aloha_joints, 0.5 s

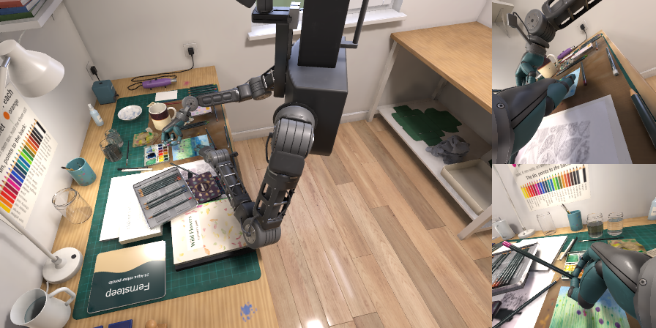R joints 36 22 -43 79 71 -47 19, 595 3 799, -23 67 -71, 95 32 -1, 0, tips 17 38 105, 19 53 108, 7 45 63, -10 43 56. L joints 8 29 -48 115 15 -46 14, 424 -3 726, 19 -18 -97, -70 66 -26, 21, tips 55 -104 75, 24 -134 108, 5 -146 109, -15 -135 107. Torso joints 368. Base. Camera 23 804 1678, 18 -64 -75, -98 -22 -5
[0.137, 0.506, -0.838, 2.000, 0.253, -0.799, 0.239, 0.22, 0.055, -0.104, 0.075, 0.024, -0.134, 0.108, 0.005, -0.146, 0.109, -0.015, -0.135, 0.107, 0.628, 0.382, -0.754, 1.379, 1.232, -0.827, 0.334, 0.00, 0.017, 0.038, 0.105, 0.019, 0.053, 0.108, 0.007, 0.045, 0.063, -0.010, 0.043, 0.056, 0.368, 0.000, 0.000, 0.000]

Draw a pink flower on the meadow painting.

[0.149, 0.497, -0.849, 1.981, 0.266, -0.850, 0.237, 0.06, 0.055, -0.104, 0.075, 0.024, -0.124, 0.115, 0.004, -0.144, 0.111, -0.015, -0.132, 0.110, 0.531, 0.449, -0.761, 1.497, 1.220, -0.785, 0.353, 0.00, 0.020, 0.053, 0.096, 0.023, 0.038, 0.097, 0.007, 0.045, 0.063, -0.010, 0.043, 0.056, 0.368, 0.000, 0.000, 0.000]
